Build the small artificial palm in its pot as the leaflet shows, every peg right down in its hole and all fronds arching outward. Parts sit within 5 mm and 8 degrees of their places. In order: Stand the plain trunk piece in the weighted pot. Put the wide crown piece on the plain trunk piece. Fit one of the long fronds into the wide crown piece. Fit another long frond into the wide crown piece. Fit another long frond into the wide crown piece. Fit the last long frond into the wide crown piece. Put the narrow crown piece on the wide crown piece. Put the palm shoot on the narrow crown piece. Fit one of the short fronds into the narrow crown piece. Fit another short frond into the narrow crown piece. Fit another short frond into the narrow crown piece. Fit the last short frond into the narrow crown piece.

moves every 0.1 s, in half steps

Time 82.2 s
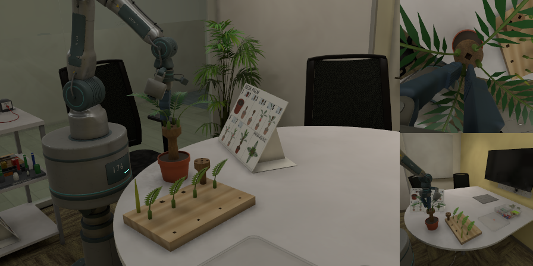C519 R465608614493600498494498400011e400485642

R498526501
R500524500
R498514501
hold
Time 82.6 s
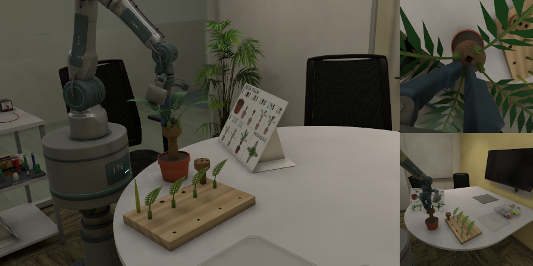C519 R465613614493600498494498400011e403485640

hold
hold
R497500499500500500510
R497500499500500500506
hold
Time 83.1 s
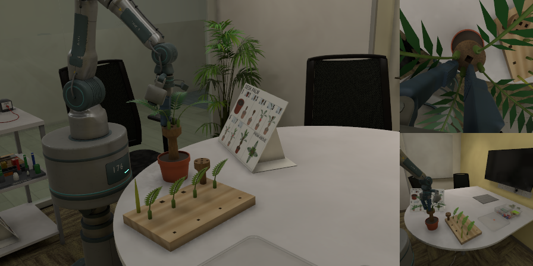C519 R465613614493600498494498400019e403485640

R498498501
R500486500
R501468497
R502450496
